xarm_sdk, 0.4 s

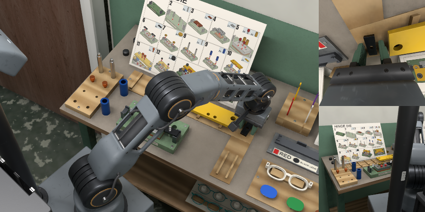R 563 -168 18, 0 0 -100, -14 99 0, 34. Base. Camera -248 -487 1152, 47 41 -78, 67 -74 1
arm.set_servo_cartesian([563.0, -168.0, 18.0, -179.9, 0.0, -172.2])
arm.set_gripper_position(306)
base.move(0.0, 0.0, 0.0)

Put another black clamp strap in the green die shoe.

arm.set_servo_cartesian([563.0, -168.0, 18.0, -180.0, 0.0, -172.2])
arm.set_gripper_position(4)
base.move(0.2, 0.0, 0.0)
